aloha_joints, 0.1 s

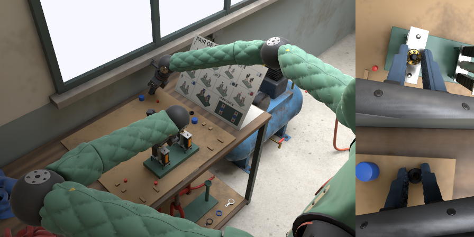R joints 84 32 -110 53 95 -41 12, 1099 -361 30, 45 9 -89, 19 -98 0, 19. L joints 91 25 -105 112 -124 75 -88, 736 -50 140, 45 -3 -89, -6 -100 0, 21. Torso joints 634. Camera 86 550 1050, 51 -55 -66, -74 -67 -1
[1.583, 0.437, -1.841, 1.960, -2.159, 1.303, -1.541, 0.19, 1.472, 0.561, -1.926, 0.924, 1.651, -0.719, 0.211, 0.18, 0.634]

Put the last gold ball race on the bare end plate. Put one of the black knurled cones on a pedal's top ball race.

[1.581, 0.436, -1.841, 1.960, -2.160, 1.302, -1.540, 0.00, 1.473, 0.561, -1.927, 0.924, 1.651, -0.719, 0.212, 0.00, 0.634]
